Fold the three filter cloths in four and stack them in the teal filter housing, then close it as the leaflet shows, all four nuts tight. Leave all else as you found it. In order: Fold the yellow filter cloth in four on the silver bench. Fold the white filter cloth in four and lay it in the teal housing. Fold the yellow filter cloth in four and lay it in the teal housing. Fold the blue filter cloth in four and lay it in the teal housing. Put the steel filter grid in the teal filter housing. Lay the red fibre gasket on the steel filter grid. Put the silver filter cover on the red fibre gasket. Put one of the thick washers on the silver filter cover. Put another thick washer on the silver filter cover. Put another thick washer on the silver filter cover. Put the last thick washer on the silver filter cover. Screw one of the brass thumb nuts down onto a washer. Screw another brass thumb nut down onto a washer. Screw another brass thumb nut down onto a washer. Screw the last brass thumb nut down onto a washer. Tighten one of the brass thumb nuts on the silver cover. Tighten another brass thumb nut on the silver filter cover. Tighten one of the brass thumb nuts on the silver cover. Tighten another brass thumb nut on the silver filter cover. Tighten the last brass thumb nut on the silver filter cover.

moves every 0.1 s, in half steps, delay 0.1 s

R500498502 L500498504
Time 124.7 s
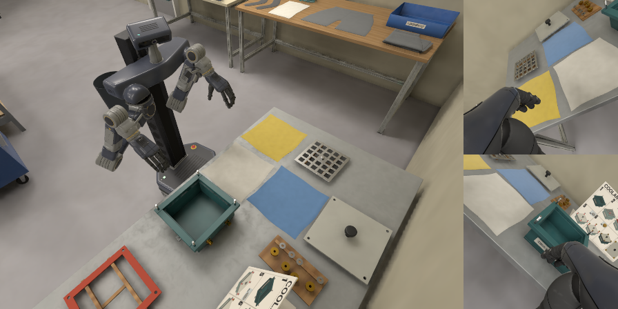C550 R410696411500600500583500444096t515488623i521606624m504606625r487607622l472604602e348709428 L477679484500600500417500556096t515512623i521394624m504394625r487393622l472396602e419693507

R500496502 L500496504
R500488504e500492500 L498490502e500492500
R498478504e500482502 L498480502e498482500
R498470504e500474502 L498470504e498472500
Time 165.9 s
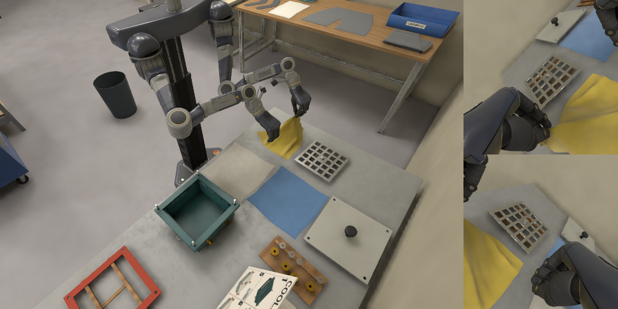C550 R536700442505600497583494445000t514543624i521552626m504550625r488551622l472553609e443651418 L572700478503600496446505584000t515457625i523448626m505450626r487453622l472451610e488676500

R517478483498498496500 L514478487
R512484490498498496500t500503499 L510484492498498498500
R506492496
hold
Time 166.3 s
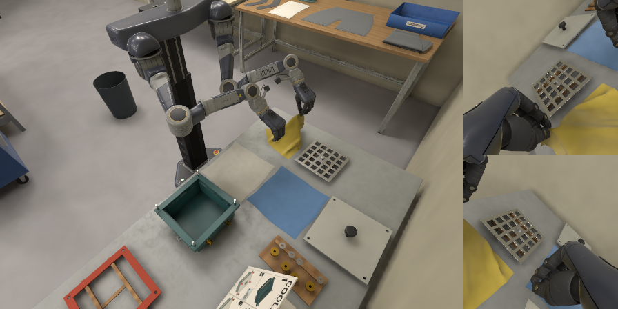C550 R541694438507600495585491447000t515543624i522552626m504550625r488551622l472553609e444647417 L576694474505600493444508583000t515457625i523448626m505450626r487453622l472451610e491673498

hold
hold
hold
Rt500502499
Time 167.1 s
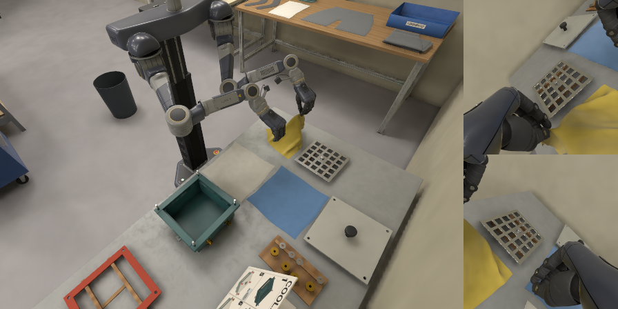C550 R541694438508600495585491448000t515543624i522552626m504550625r488551622l472553609e444647417 L576694474505600493444509582000t515457625i523448626m505450626r487453622l472451610e491673498

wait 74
L502504508
L505510514500502500500
L509516522500502502500
L511520528500502502500
L511528532502502502500
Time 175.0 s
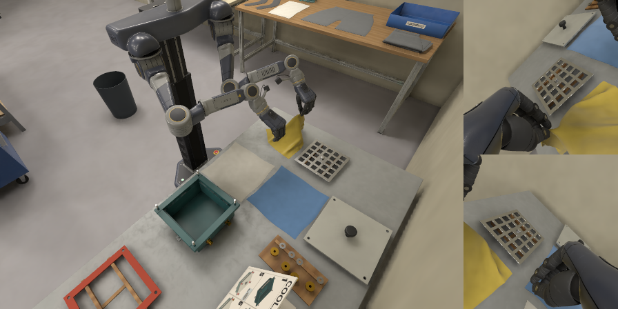C550 R541694438508600495585491448000t515543624i522552626m504550625r488551622l472553609e444647417 L577696476505600493445508583000t515457625i523448626m505450626r487453622l472451610e492674499

L511532532502504502500e514508507
L509534530502504502500
L507534528502502500500
L505538526504502500500
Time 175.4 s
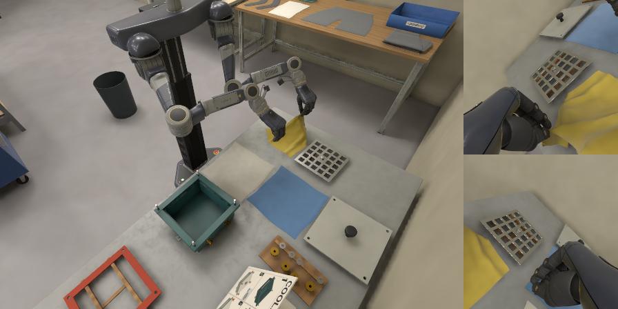C550 R541694438508600495585491448000t515543624i522552626m504550625r488551622l472553609e444648417 L580703483503600495447506584000t515457625i523448626m505450626r487453622l472451610e495676501

L503540524504502502500
L501540522502500502500
L501542520504500502500
L499538518504502502500e502506508
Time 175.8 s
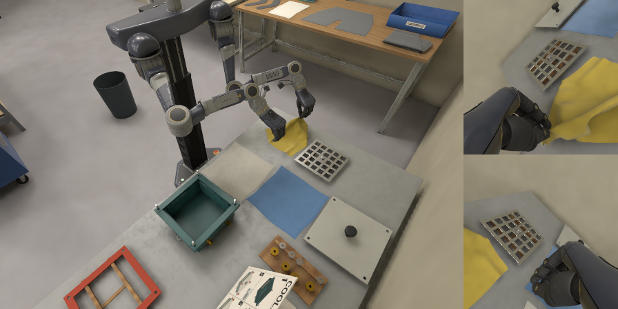C550 R541694438508600495585491448000t515543624i522552626m504550625r488551622l472553609e444647417 L581712488502600497447503585000t515457625i523448626m505450626r487453622l472451610e496680505

L499534514
L498528510502500500500
L496522508
hold
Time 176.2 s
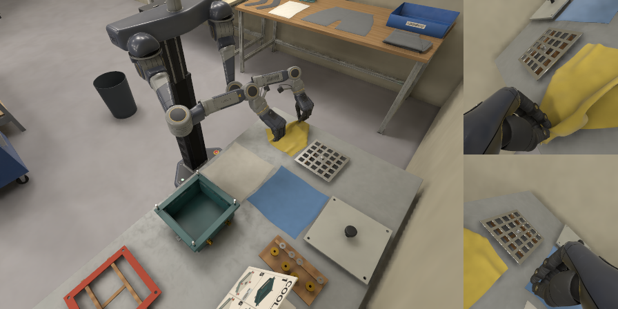C550 R541694438508600495585491448000t515543624i522552626m504550625r488551622l472553609e444647417 L581720491500600499448501585000t515457625i523448626m505450626r487453622l472451610e496682507

hold
L498498500
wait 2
R498500502t500502499i499498499l500501500 L498492502500500502500t502479491i497511495m499508496r500499500l500499500
R498502502t500493500i500506501m499508501r499508501l499508501 L498484502t501493496i498501498m499497498r499491501l498491501
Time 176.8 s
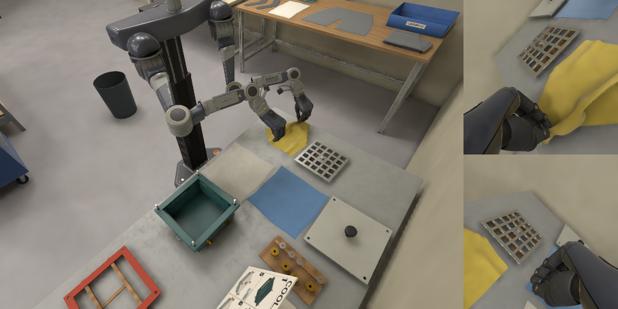C550 R541694438508600495585491448000t515543624i522552626m504550625r488551622l472553609e444647417 L581722492500600500448501585000t515457625i523448626m505450626r487453622l472451610e495682508

Rt500480501i501518501m499518501r499518501l498518501 L498476500t500513500i499485501m499484500r499477501l498479501
R498502502t500474500i501526501m500521500r500521500l500523500 L498470502t501525500i499478500m501475500r500474501l500473500
Rt500480500i499519499r501514499 L498464502t501527501i499478500m501479500r501484499l502480499
R498500500500498502500m500511500r500510499l501510499 L496462502t500516500i499488499m501488499r501490499
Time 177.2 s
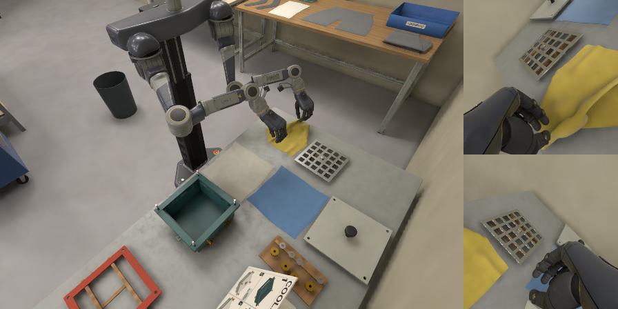C550 R541695438508600495585491448017t515531625i523563627m503562626r487563623l471565610e444648417 L581718492499600500448500585007t515462624i522440626m503440626r486438623l470437611e496681507

R498500500502496502500t500497500l501504499 L492462500m500496499l501496499
R498500498502496502500i499500499m500504500 L490462502e503486486
R498500496502494504500r500501500 L490462500e503484486
R500498496502494504500 L488462500e504488488
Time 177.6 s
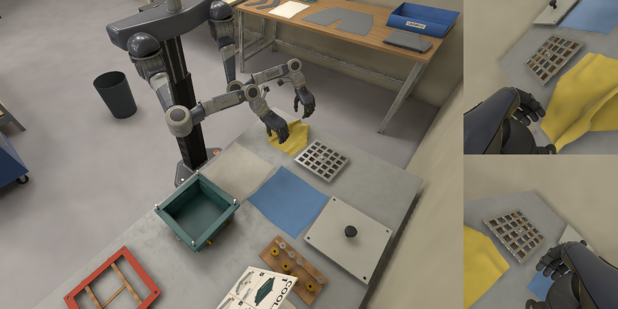C550 R541695438506600496586493449045t514516624i521577625m504576626r487577622l472579609e443648417 L580709492500600500448500585045t515483624i521423625m504424625r487423622l472421609e497679504

R500500496502492504500 L484462503e502490490
R500500498502490504500 L484462503e500490490
R500498496502492504500 L484464503e500490492
R500498496502492504500 L484470501e500492492
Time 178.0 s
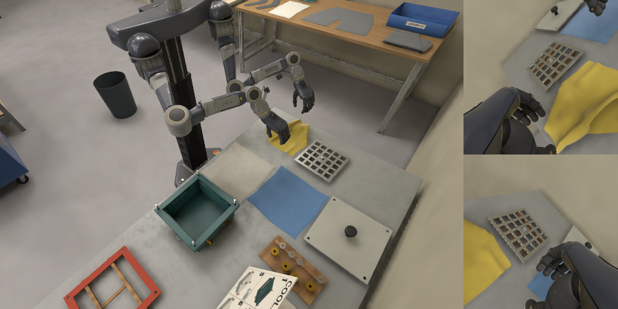C550 R541695437503600498589496455045t514516624i521577625m504577625r487577622l472579609e443647416 L577701492500600500448500585045t515484624i521423625m504423625r487423622l472421609e497677502

R500498496502492504500 L486476501
R500498498 L490482502
R500498498500498502500
hold
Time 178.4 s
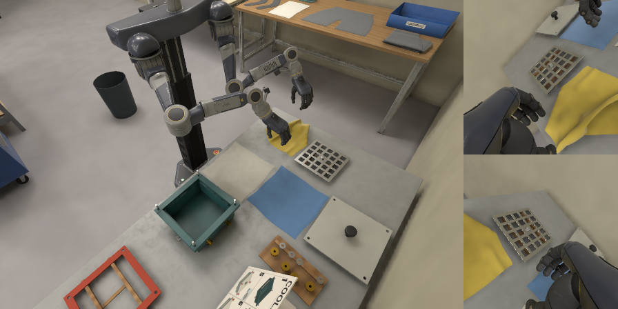C550 R541695435501600500591499459045t514516624i521577625m504577625r487577622l472579609e443646416 L574695492500600500448500585045t515484624i521423625m504423625r487423622l472421609e497675501

hold
hold
R504500506500494500500t501503500m500499500r500498500l500497500 L490498498500502500500t500497500i500501500r500502500l500503500
R512500508500486498500t501510499i500496500m500497499 L480500497t500490499i500504500m500502500
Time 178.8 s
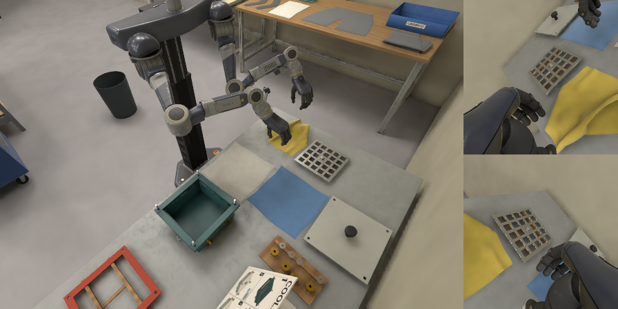C550 R541695435500600500592500460045t514516624i521577625m504577625r487577622l472579609e443646416 L574695492500600500448500585045t515484624i521423625m504423625r487423622l472421609e497675501

R520502511500478498500t501503500i500499501m500499500 L470502495500502498500t500497500i500501500m500501500
R527504513500472500500t501510499i500495500m500497500 L464504493500504500500t501490499i500505500m500503500
R531506515500468500500t500497500i500499500m500499500e520496511 L460508492500504500500t500503500i500500501m500501500
R533510515500466500500e523498513 L458512490500504500500i500499500
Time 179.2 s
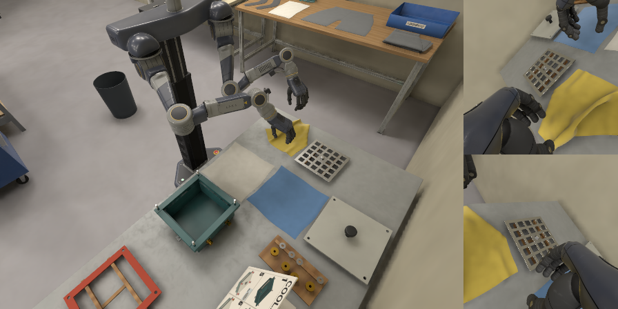C550 R547696438500600500597500477034t516525624i521573625m504574625r487575622l472577609e445646418 L568696491500600500450500587034t516475624i521427625m504426625r487425622l472423609e492678502

R531514515500466498500i500502500e523504515 L455514488t499506501i500498500
R529518515500466498500i500501500 L457518488500502500500
R527522513500466500500 L459522488500502500500
R525524513500468500500 L459524488e459512518
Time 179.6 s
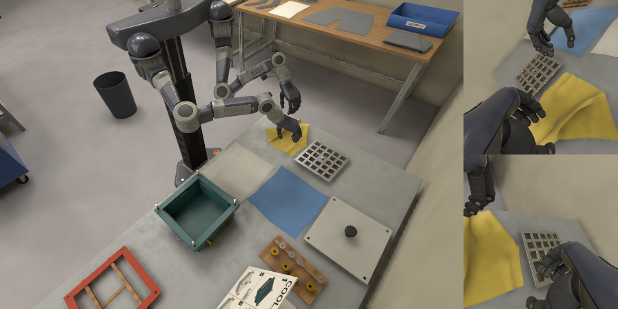C550 R554700441500600500600500503039t515520624i521574625m504574625r487575622l472577609e450647421 L559700488500600500452500588040t515481624i521426625m504426625r487425622l472423609e482682505

R523526515500468498500 L463526485500502500500
R523530513500470498500 L463530483
R520542511500470500500 L465542483
R518554511498472500500 L467554485
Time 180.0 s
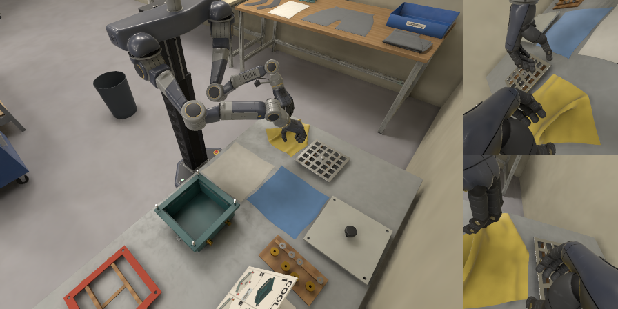C550 R559707443500600501596500527039t515520624i521574625m504574625r487575622l472577609e457650427 L551706484501600500453500588040t515481625i521426625m504426625r487425622l472423609e472685511

R514560511498474498500 L471562485e463516537
R512562510500478498500 L475564487e469510531
R508552506500484500500 L480552491
R504538504498488500500 L486538493
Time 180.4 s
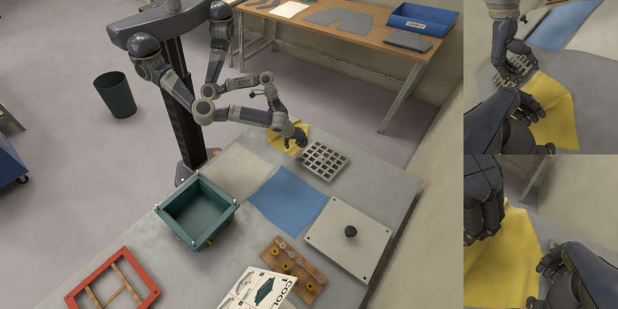C550 R563720445500600501590500544039t515520624i521574625m504574625r487575622l472577609e464655437 L545720481500600500453500588040t515481625i521426625m504426625r487425622l472423609e464689520

R500518504 L492520496
R498504502500498498500
hold
hold
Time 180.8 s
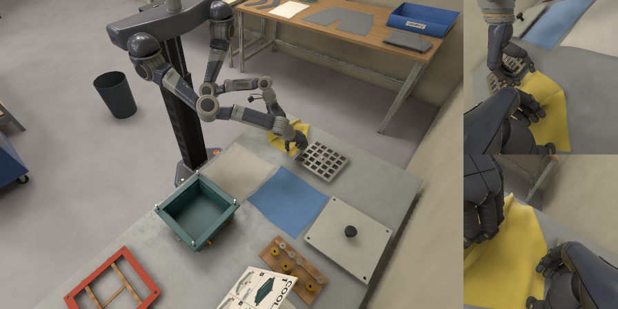C550 R564724445500600500588500547039t515520624i521574625m504574625r487575622l472577609e468655443 L544724480500600500453500588040t515481625i521426625m504426625r487425622l472423609e462690523

hold
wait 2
R496496502
hold
hold
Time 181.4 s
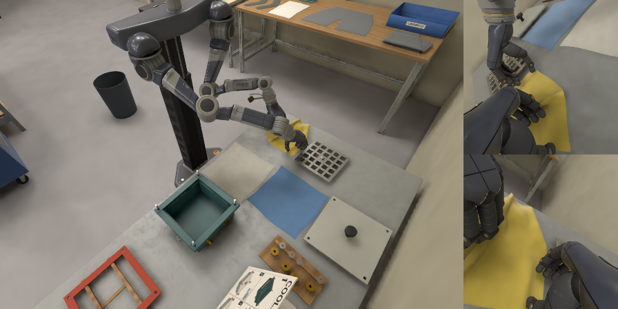C550 R564724445500600500588500547039t515520624i521574625m504574625r487575622l472577609e467656442 L544724480500600500453500588040t515481625i521426625m504426625r487425622l472423609e462690523

hold
R496502500 L498504502
R496510500 L498512502
R496516502 L498518500
R498518504 L498520500
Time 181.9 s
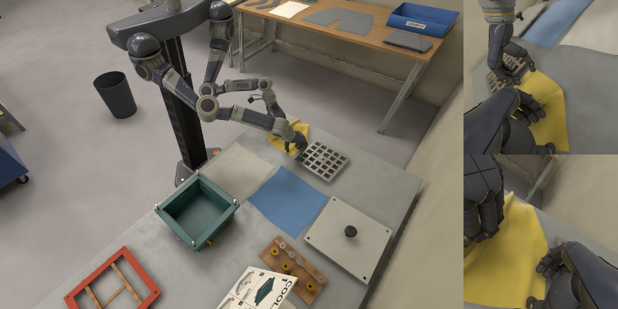C550 R563725445500600500588500547039t515520624i521574625m504574625r487575622l472577609e468656443 L544725480500600500453500588040t515481625i521426625m504426625r487425622l472423609e462690523

R498510502 L498518502
L498516502500500502500
Rt500500501m500501501 L500512502t501500500
R498506500 L500510502
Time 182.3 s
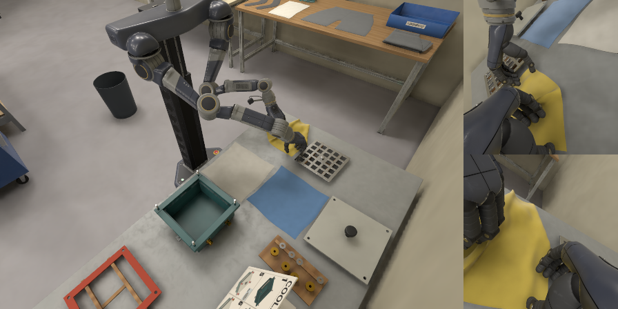C550 R563727446501600500588499547039t515520624i521574625m504574625r487575622l472576609e469656445 L544727480500600499453501588040t514481624i521426625m504426625r487425622l472423609e462691524

R498508500 L498508502
L498506502
Rt500501500 Li500501500
Lm500500501
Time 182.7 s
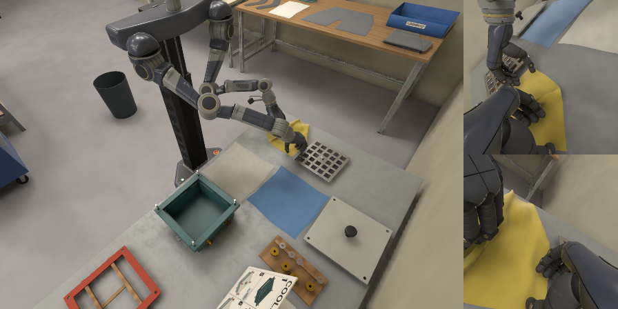C550 R564727445500600500588500547040t515519625i521574625m504574625r487575622l472576609e469656445 L544727480500600499453501588040t515481624i521426625m504426625r487425622l472423609e462691524

hold
Rm500502500 Lt502499500
hold
Rt500506500i500495500m500495500r500495500l500494500 Lt501495500i500505500m500505500r500506500l500505500
Rm500495500
Ri500495500r500495500l500495500 Li500505500m500505500r500506500l500505500
R496506500t500505500i500495500m500495500r500494500l500495500 Lt500495500i500505500m500505500r500506500l500505500
Rt500505500i500495500l500495500 Li500505500m500505500r500506500l500505500
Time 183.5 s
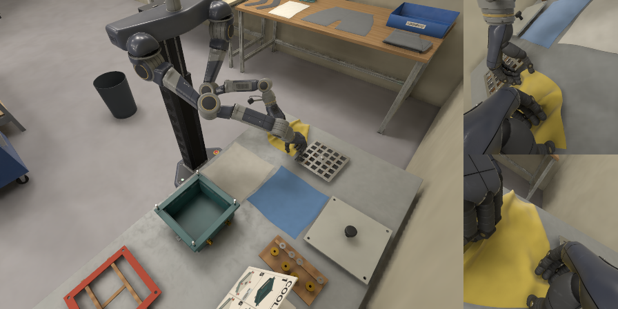C550 R564727445500600500588500547032t515523625i521569625m504570625r487570622l472571609e469656446 L544727480500600499453501588033t515478624i521431625m504431625r487431622l472428609e462691524

Rt500505500i500495500m500495500r500494500l500495500 Lt500495500i500505500m500505500r500506500l500505500
R496508500t500505500i500495500m500495500r500494500l500495500 Lt500494500i500505500m500505500r500506500l500505500
Rt500506500i500495500m500495500r500494500l500495500 Lt500494500i500505500m500505500r500506500l500506500
Rt500506500i500495500m500495500r500494500l500495500 L500504500t500493499i500505500m500505500r500506499l500506500
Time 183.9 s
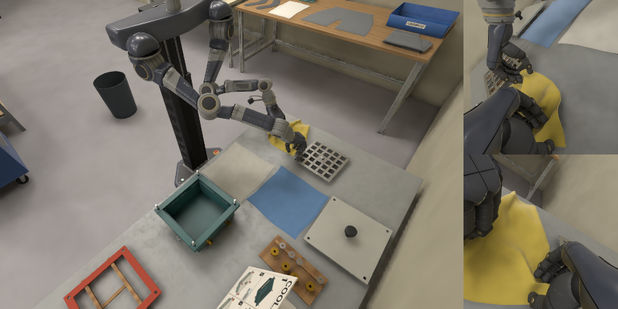C550 R563726445500600500588500547020t515528625i521562625m504563625r487562622l472564609e469656445 L544727480500600500453500588023t515476625i521438625m504438625r487439622l472436609e462691524

Rt500506500i500495500m500495500r500494500l500495500 Lt500492499i500505500m500505500r500506499l501506500
R496506502t500506500i500495500m500495500r500494500l500495500 L500506500t500493500i500505500m500505500r500506500l501506500
Rt500506500i500495500m500495500r500494500l501495500 Li500505500m500505500r500505500l500506500
Rt500506500i500494500m500495500r500494500l501495500 L498506504t500495500i500504500m500505500r500505500l500505500
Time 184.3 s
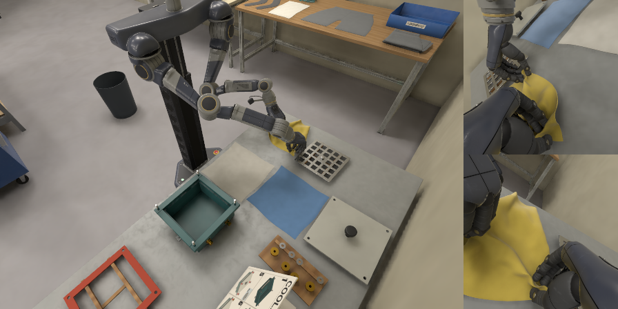C550 R564726445500600500588500547007t514534625i521556626m504557625r487554622l472557609e469656445 L544727480500600499453500588009t515468625i521444625m504444625r487447622l473443609e462691524

Rt501506500i500494500m500495500r500494500l500495500 Lt500494500i500505500m500505500r500505500l500506500
Rt501507500i500493499m500495500r500495499l500495500 L500508502t500493500i500505500m500505500r500504500l500505500
Rt501508499i500493498m500495500l500496500 Lt500493499i500505499m500505500
Rt501504499i500496499 Lt500491499i500505499
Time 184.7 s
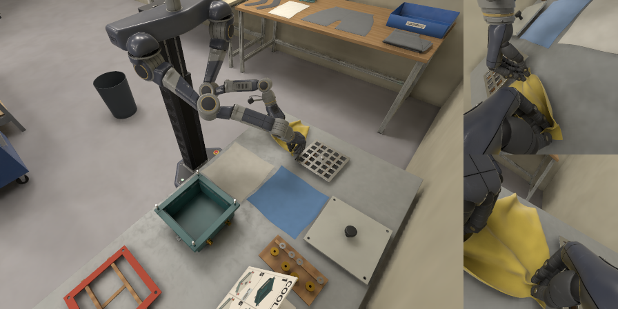C550 R563726446501600500588499547000t514538626i521552626m504552626r487547622l472551609e469656445 L544726480500600500453500588001t515465626i521449626m504450626r487452622l472450610e462691524

Rt502513496i499492497m500496498 L500508500t500490499
Rt503522492i499488495m500495497l500499500 Lt500489497m500502499
Rt504528489i498485494m501493496 L500508500t501480493i499509496m500505497
Rm501493496 L502506502t502473489i498513494m501508496
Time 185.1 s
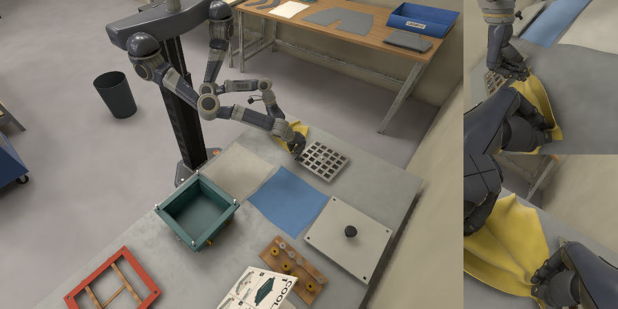C550 R563726446501600500588499547000t514539626i522551626m503551626r487547621l472549609e469656445 L544726480500600500453500588000t515464626i521450626m504452626r487453622l472451609e462691524

Lt503471488i498514494
L500506502t503471489
hold
Li496511495
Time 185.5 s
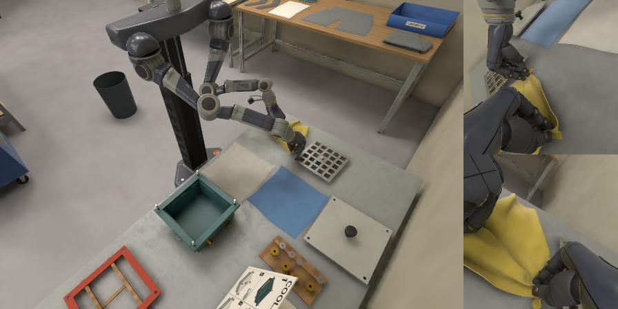C550 R564726446501600500588499547000t513539625i518551626m504551626r487547621l472549609e469656445 L544726480500600500453500588000t515464626i525453625m505452626r487453622l472451609e462691524

hold
R496506498 L500508502
hold
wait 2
R492496492500504500500 L504498502
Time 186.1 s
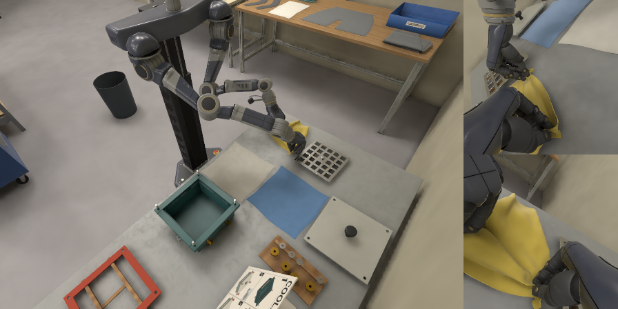C550 R564726446501600500588499547000t513539625i518551626m504551626r487547621l472549609e469656445 L544726480500600500453500588000t515462626i524451625m505452626r487453622l472451609e462691524

R486486489500510500500 L508488504500502498500
R479470485500516498500 L512470504498502498500
R473458485502520496500 L514456503496502498500
R469450483502522496500 L518450503496502498500
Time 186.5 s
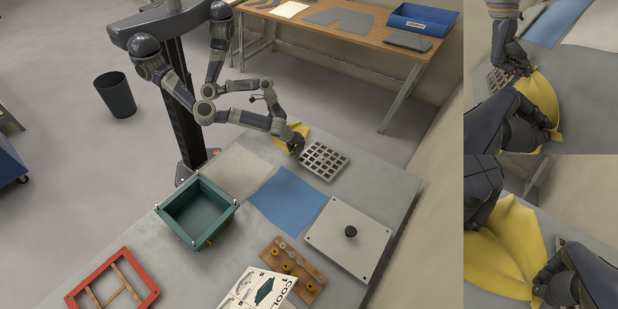C550 R562724443501600500591499541000t513539625i518551626m504551626r487547621l472549609e463658437 L546724480500600499454501589000t515462626i524451625m505451626r487453622l472451609e464691523

R471448483502524496500 L522448501496504498500
R477448483502526496500 L526448499494504496500e534482459
R481450485502526496500e467480463 L530448499e534478457
R483450487502526494500 L530450497496502498500e538478460
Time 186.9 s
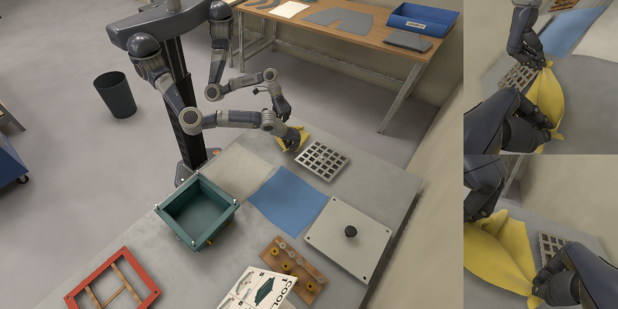C550 R556713439505600501597495524000t513539625i518551626m504551626r487547621l472549609e452657426 L551713480502600496456505590000t515462626i524451625m505451626r487453622l472451609e470688516

R486450489502526494500 L532450497494502498500e541476462
R486450489500526494500 L534452495494502496500e543474464
R488450488500526494500 L536452493494502496500e543474466
R490452488500524494500 L536452491494502496500e545472468
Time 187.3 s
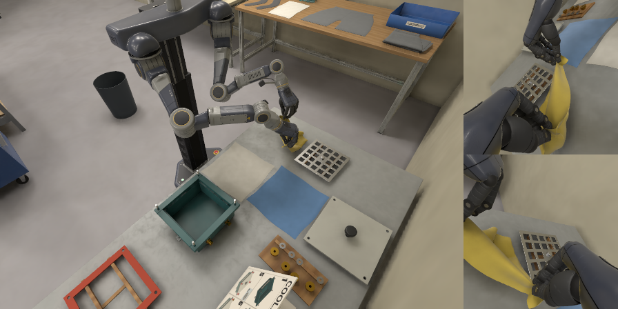C550 R553702436510600500599490504000t513539625i518551626m504551626r487547621l472549609e445653420 L558702479503600492457509590000t515462626i524451625m505451626r487453622l472451609e479683507

R492454490500524494500 L538452489492502496500e545470470
R494454490500524494500 L538454489492502496500e545468472
R494454492500522494500 L538454489494502496500
R494452494498520494500 L536454489494500496500
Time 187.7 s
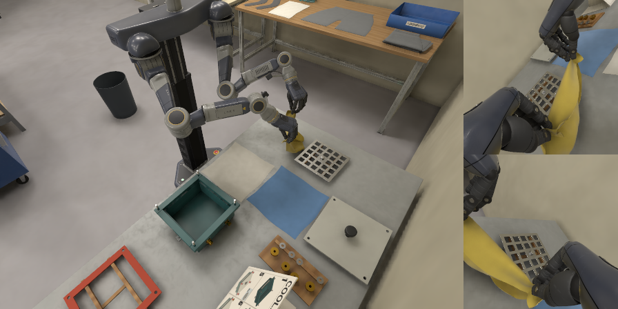C550 R552692434514599498598485486000t513539625i518551626m504551626r487547621l472549609e443649417 L567691475506599487459514590000t515462625i524451625m505451626r487453622l472451609e488677501

R496450494498520494500 L536452489494500496500
R496452494498518494500 L534452489494500496500i495513494
R498454496498516494500 L533452487494500496500
R498454494498516494500e508478498 L535452487494500496500
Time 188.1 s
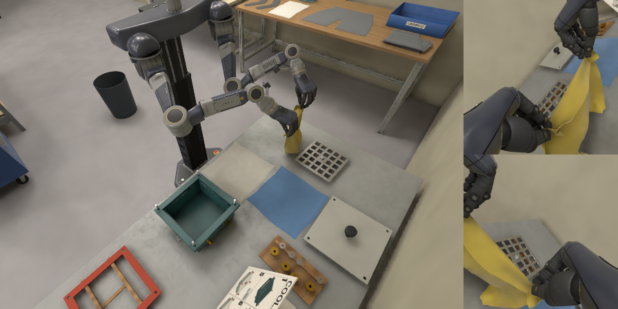C550 R551681432519598495594480472000t514540625i518552626m504550626r487547621l472549609e443647416 L575681472508598482460519590000t514461625i523449626m505451627r487453622l472451609e496670496

R498454494498516496500e510474498 L536454489494498496500i501517493
R498458494496514496500e510478500 L532458491
R496462494496512496500 L530462491496498498500
R496470494498508498500 L524468493496498496500
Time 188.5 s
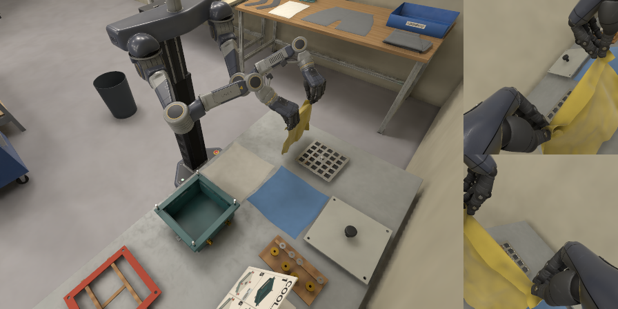C550 R552671432523597491589476462000t514540625i518552626m504550625r487547621l472549609e445642416 L582671468509597479461523589000t515461625i520448626m505450627r487453622l472451609e504663494

R496480494498506500500 L516478497
R496490494 L510488502498498498500
hold
hold
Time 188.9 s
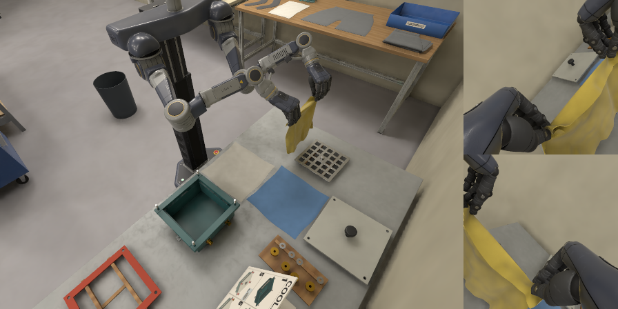C550 R552666431524596489587474458000t514540625i518552626m504550625r487547621l472549609e446640416 L585666465510597476461526588000t516460625i521447626m505450627r487453622l472451609e507659493

hold
hold
hold
hold
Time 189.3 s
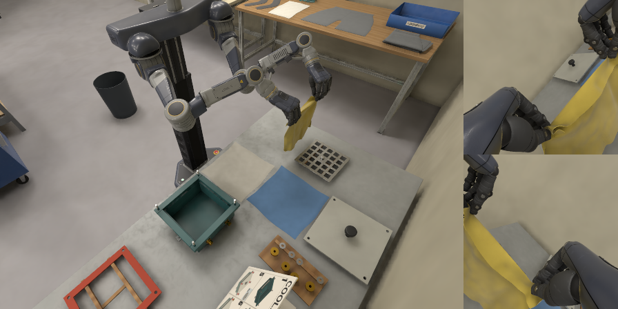C550 R552666431524596489587474458000t514540625i518552626m504550625r487547621l472549609e446640416 L585666465510596476461526588000t516460625i521447626m505450627r487453622l472451609e507659493

hold
hold
hold
hold
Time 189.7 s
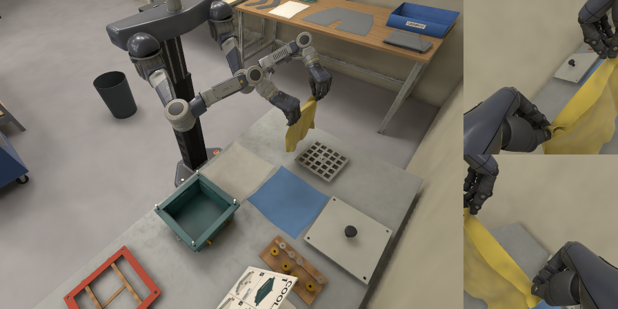C550 R552666431524596489587474458000t514540625i518552626m504550625r487547621l472549609e446640416 L585666465510596476461526588000t516460625i521447626m505450627r487453622l472451609e507659493

hold
hold
R492510498 L500508508e496500498
R492518500 L496518510
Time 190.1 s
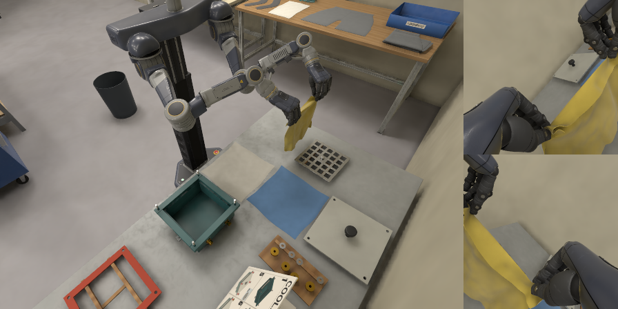C550 R552666431524596489587474458000t514540625i518552626m504550625r487547621l472549609e446640416 L585666465510596476461526588000t516460625i521447626m505450627r487453622l472451609e507659493

R490528504 L492528512
R486536511 L489534514
R483542515 L485540517
R479542517e488522500 L481542521
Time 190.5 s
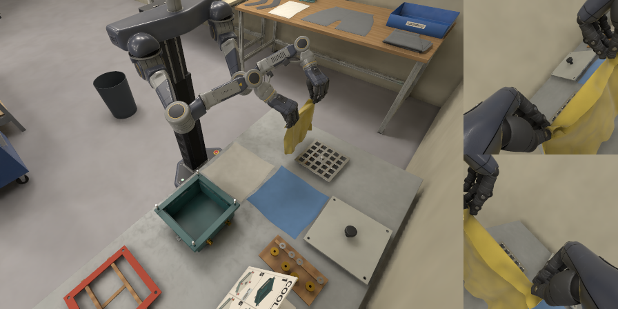C550 R551671433524596489587474458000t514540625i518552626m504550625r487547621l472549609e445643417 L583671467510596476461526588000t516460625i521448626m505450627r487453622l472451609e504662494

R475542519e486520499 L477542523
R473540521 L475540525
R473540523 L475538527
R473540525 L475538527
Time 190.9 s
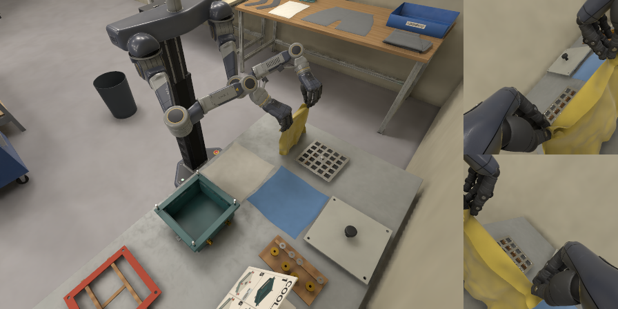C550 R547680437524596489587473458000t514540625i518552626m504550625r487547621l472549609e442648417 L579680471510596476461526588000t516460625i521448626m505450627r487453622l472451609e498669496

R473542523 L477540527502500500500e475524515
R473542521 L477542525e475522515
R475542521500500504500 L477542525504500502500
R475542521502500506500 L477540525
